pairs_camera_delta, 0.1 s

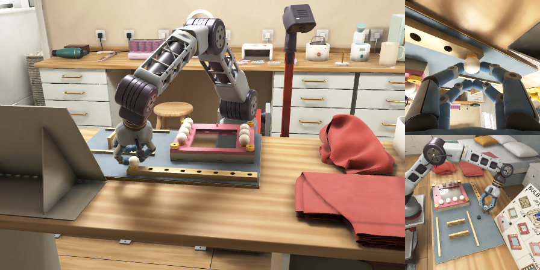R -197 54 1087, -18 58 79, -93 15 -33, 24, tips 18 -20 146, 18 20 146, -18 7 141, -18 -7 141. Base. Camera 1314, -2 -93 -37

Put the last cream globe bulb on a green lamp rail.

position x=+0 y=+0 z=-1 grip=-15 thumb thumb_x=+0 thumb_y=+17 thumb_z=-6 index index_x=+0 index_y=-25 index_z=-10 middle middle_x=+0 middle_y=-10 middle_z=-4 ring ring_x=+0 ring_y=+9 ring_z=-4 | base forward=+0 left=+0 turn_left=+0.0
